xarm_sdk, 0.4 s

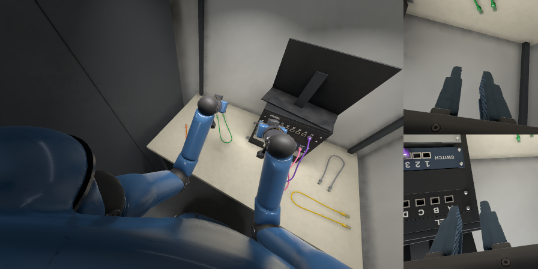R 568 -112 262, 83 7 -55, -8 100 0, 27. L 653 106 245, 78 -8 -62, 10 99 0, 27. Base. Camera 101 24 742, 56 19 -81, 32 -95 0
right.set_servo_cartesian([567.8, -112.3, 261.6, 180.0, 56.8, -175.5])
right.set_gripper_position(242)
left.set_servo_cartesian([652.8, 105.7, 244.8, -179.8, 52.0, 174.2])
left.set_gripper_position(242)
base.move(0.0, 0.0, 0.0)

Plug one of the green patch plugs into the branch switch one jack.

right.set_servo_cartesian([566.8, -112.7, 262.1, 179.9, 56.8, -175.5])
left.set_servo_cartesian([651.7, 105.2, 245.5, -179.8, 52.1, 174.1])
base.move(41.7, 17.2, 4.5)
